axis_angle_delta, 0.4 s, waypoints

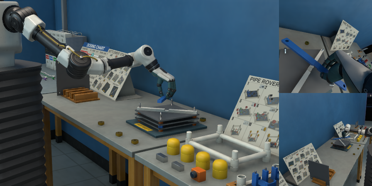R 438 -673 161, 0 0 -100, 49 -87 0, 15, tips 14 28 125, 21 59 126, 3 57 125, -12 55 122, -27 54 109. Base. Camera -1131 -1829 615, 75 63 -22, 64 -76 0

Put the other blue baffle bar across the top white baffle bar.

position: 0.0 0.0 -1.3; rotation: -0.30 -0.94 -0.13 0.1; gripper: 0.1; thumb: -0.2 1.4 -0.4; index: 0.0 -0.8 -0.3; middle: 0.0 -0.3 -0.1; ring: 0.0 -0.3 0.0; little: 0.0 0.0 0.0
base: 0.0 0.0 0.0
